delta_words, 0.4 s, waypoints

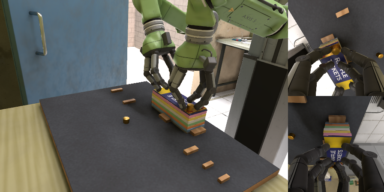R 81 236 578, 29 86 -42, 83 0 56, 24, tips 18 -20 147, 18 20 147, -18 20 147, -18 -20 147. L 124 243 488, 0 100 0, -99 0 -12, 20, tips 19 18 147, 18 -18 147, -18 -11 146, -18 12 146. Base. Camera 1235, 2 43 90, 100 -6 0

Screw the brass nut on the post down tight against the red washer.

R down 6 tipaway 0 open 6t500499500i500505502m500500500r500500500 L left 3 near 2 ccw 10 close 1t500500500i500501500m500494500r500505500 B500500500
